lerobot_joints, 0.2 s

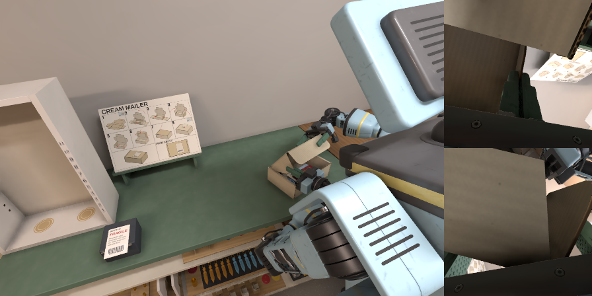R joints 78 28 -58 58 -45 89 122, 529 -107 175, -36 90 -25, -84 -19 51, 106. L joints 44 8 -74 107 -60 -97 78, 462 35 135, 96 28 -4, -28 96 -4, 2. Torso joints 474. Base. Camera -95 500 753, 78 -25 -58, -36 -93 -8
{"right_j1.pos": 77.7, "right_j2.pos": 28.5, "right_j3.pos": -58.4, "right_j4.pos": 58.2, "right_j5.pos": -45.0, "right_j6.pos": 88.9, "right_j7.pos": 121.6, "right_grip.pos": 96, "left_j1.pos": 44.0, "left_j2.pos": 8.5, "left_j3.pos": -73.8, "left_j4.pos": 107.0, "left_j5.pos": -60.3, "left_j6.pos": -96.6, "left_j7.pos": 77.5, "left_grip.pos": 2, "t1.pos": 474.0, "forward.pos": 0.0, "left.pos": 0.0, "turn_left.pos": 0.0}

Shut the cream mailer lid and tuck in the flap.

{"right_j1.pos": 78.3, "right_j2.pos": 26.6, "right_j3.pos": -59.3, "right_j4.pos": 53.9, "right_j5.pos": -45.2, "right_j6.pos": 90.4, "right_j7.pos": 121.6, "right_grip.pos": 91, "left_j1.pos": 44.0, "left_j2.pos": 8.6, "left_j3.pos": -74.0, "left_j4.pos": 107.0, "left_j5.pos": -60.8, "left_j6.pos": -96.3, "left_j7.pos": 78.1, "left_grip.pos": 0, "t1.pos": 474.0, "forward.pos": 0.0, "left.pos": 0.0, "turn_left.pos": 0.0}
